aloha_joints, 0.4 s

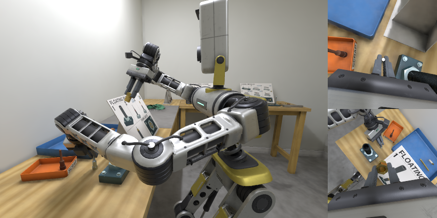R joints 115 33 -72 111 -84 94 -148, 406 -57 293, 45 21 -87, 72 -67 21, 28. L joints 74 19 -62 62 -85 84 -58, 553 27 66, -6 -57 -82, -99 11 0, 7. Torso joints 359. Base. Camera 343 614 364, -12 -97 -20, -99 12 0
[1.294, 0.326, -1.076, 1.086, -1.481, 1.463, -1.008, 0.06, 2.002, 0.573, -1.254, 1.941, -1.460, 1.647, -2.583, 0.26, 0.359, 0.000, 0.000, 0.000]

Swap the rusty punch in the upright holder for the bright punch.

[1.378, 0.319, -1.055, 1.081, -1.449, 1.530, -0.962, 0.00, 2.002, 0.573, -1.254, 1.942, -1.460, 1.647, -2.582, 0.16, 0.359, 0.000, 0.000, 0.000]
